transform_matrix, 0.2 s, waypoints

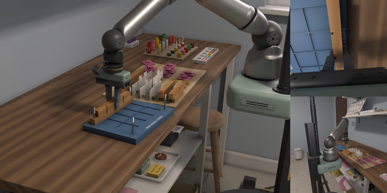R 469 467 53, 0 -1 -100, 100 -8 0, 19. Base. Camera -176 1776 639, 35 -87 -36, -92 -39 4
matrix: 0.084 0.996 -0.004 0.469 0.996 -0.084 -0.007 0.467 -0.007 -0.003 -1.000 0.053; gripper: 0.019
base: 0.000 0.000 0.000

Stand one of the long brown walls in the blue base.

matrix: 0.084 0.996 -0.005 0.469 0.996 -0.084 -0.001 0.467 -0.001 -0.004 -1.000 0.052; gripper: 0.032
